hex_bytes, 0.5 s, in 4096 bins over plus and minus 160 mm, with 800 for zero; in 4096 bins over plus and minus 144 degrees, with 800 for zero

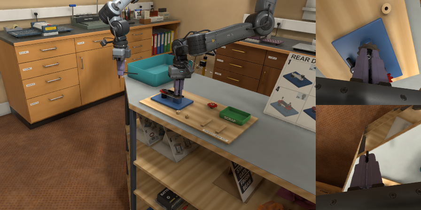R -161 417 1143, 0 100 0, 17 1 99, 4. L 112 468 1053, 0 100 0, -98 0 -22, 9. Base. Camera 1409, 2 46 89, 100 -4 0

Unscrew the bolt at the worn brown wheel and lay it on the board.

800800800800800800FFF7FC8097FF7F9800473F4D800800800
